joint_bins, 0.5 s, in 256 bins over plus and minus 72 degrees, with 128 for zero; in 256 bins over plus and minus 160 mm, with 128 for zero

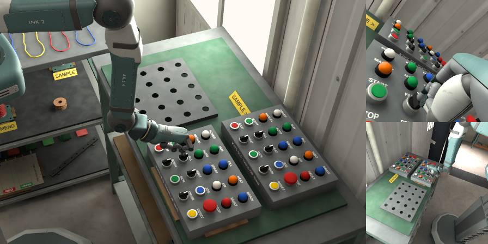R joints 34 77 110 -61 0, 488 -268 96, 26 -17 -95, 79 -53 31, 0, tips 21 44 80, 17 47 124, 6 44 74. Torso joints 939. Camera -114 -1072 1276, 41 56 -72, 82 -58 2

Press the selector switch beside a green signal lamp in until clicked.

128 130 126 128 128 0 128 128 128 128 128 128 128 128 128 127
